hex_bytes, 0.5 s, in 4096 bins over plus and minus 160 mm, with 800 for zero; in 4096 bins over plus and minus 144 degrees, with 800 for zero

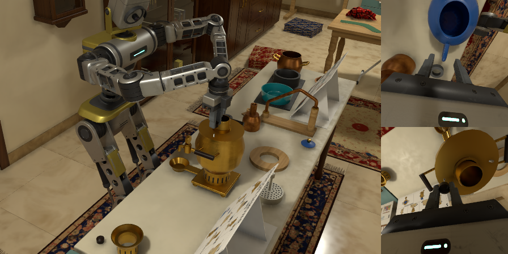R 127 748 1252, 0 100 0, 63 0 78, 24. L 181 962 1715, 0 100 1, -88 -1 47, 48. Base. Camera 1056, 3 52 85, 100 -5 0

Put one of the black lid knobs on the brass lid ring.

8048019AD800800800FFF800800800800800800908800800800
